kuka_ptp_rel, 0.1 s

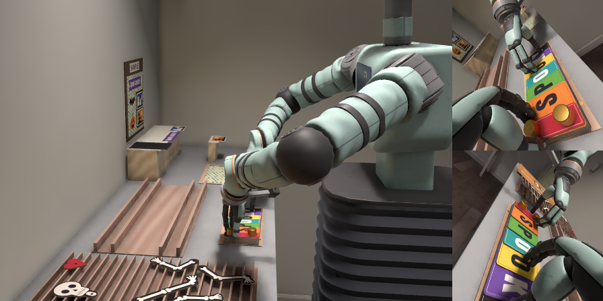R joints 50 51 -77 116 54 -42 29, 365 -60 16, 3 6 -100, 40 92 7, 60, tips 13 3 104, 20 76 105, 5 76 105. L joints 56 57 -79 113 71 -40 15, 390 104 28, 0 0 -100, -37 93 0, 29, tips 13 -18 104, 20 -60 105, 6 -60 106. Torso joints 282. Base. Camera 317 1202 505, 8 -97 -25, -100 -9 2

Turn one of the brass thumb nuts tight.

R: GRIP(63.0)
L: PTP_REL {A1 -3.31, A2 -0.69, A3 2.95, A4 1.74, A5 -6.32, A6 -4.29, A7 10.10}
L: GRIP(28.7)
